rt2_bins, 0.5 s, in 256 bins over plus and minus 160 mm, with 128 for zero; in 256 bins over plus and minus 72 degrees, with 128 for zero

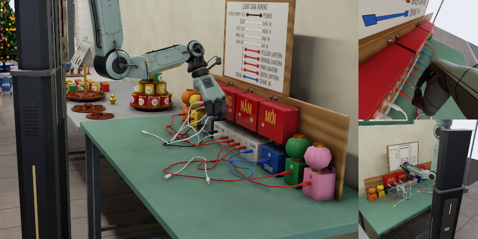R 483 176 129, 15 24 -96, 36 -92 -17, 0, tips 22 43 129, 25 65 132, 9 55 75, -14 52 67. Base. Camera 313 -1598 546, 1 97 -23, 100 -1 2

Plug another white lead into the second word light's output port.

0 141 133 127 129 127 125 255 128 128 128 128 128 128 128 128 128 128 128 128 128 128 128
